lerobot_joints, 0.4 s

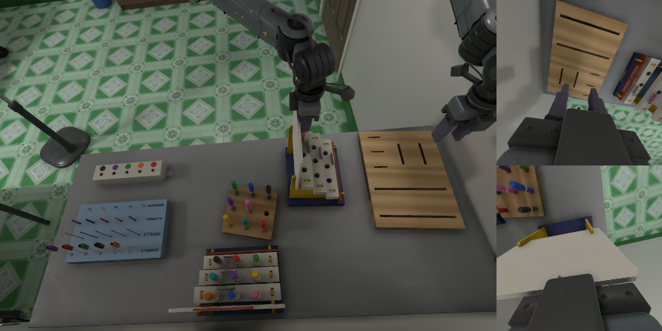R joints -23 20 -46 112 25 -81 118, 178 -95 237, 0 0 -100, -100 6 0, 15. L joints -29 0 -1 114 10 -85 -10, 260 250 253, 0 0 -100, 0 -100 0, 39. Torso joints 754. Base. Camera 617 -210 838, -47 -7 -88, 3 99 -10
{"right_j1.pos": -23.1, "right_j2.pos": 19.7, "right_j3.pos": -46.1, "right_j4.pos": 111.9, "right_j5.pos": 24.8, "right_j6.pos": -81.2, "right_j7.pos": 118.1, "right_grip.pos": 16, "left_j1.pos": -28.8, "left_j2.pos": -0.4, "left_j3.pos": -1.4, "left_j4.pos": 113.7, "left_j5.pos": 10.4, "left_j6.pos": -84.9, "left_j7.pos": -9.5, "left_grip.pos": 42, "t1.pos": 754.0, "forward.pos": 0.0, "left.pos": 0.0, "turn_left.pos": 0.0}

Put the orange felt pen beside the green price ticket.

{"right_j1.pos": -24.0, "right_j2.pos": 19.2, "right_j3.pos": -44.9, "right_j4.pos": 112.0, "right_j5.pos": 24.2, "right_j6.pos": -80.8, "right_j7.pos": 117.3, "right_grip.pos": 34, "left_j1.pos": -28.8, "left_j2.pos": -0.4, "left_j3.pos": -1.3, "left_j4.pos": 113.7, "left_j5.pos": 10.4, "left_j6.pos": -84.9, "left_j7.pos": -9.5, "left_grip.pos": 42, "t1.pos": 753.9, "forward.pos": -0.1, "left.pos": -0.1, "turn_left.pos": 0.0}
